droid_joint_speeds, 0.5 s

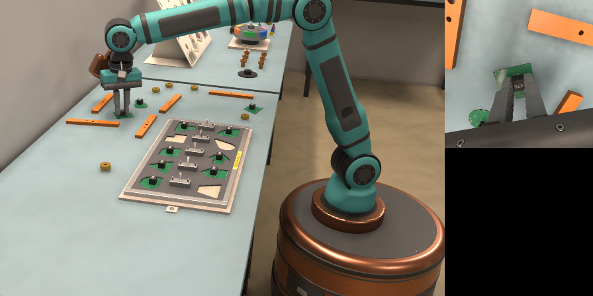R joints -16 20 83 0 76 77, 824 218 20, 0 0 -100, 88 48 0, 15. Camera 462 1683 647, 4 -90 -44, -100 -7 6

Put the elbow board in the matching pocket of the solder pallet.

[-0.10, -0.10, 0.01, 0.00, 0.09, -0.17, 1.00]
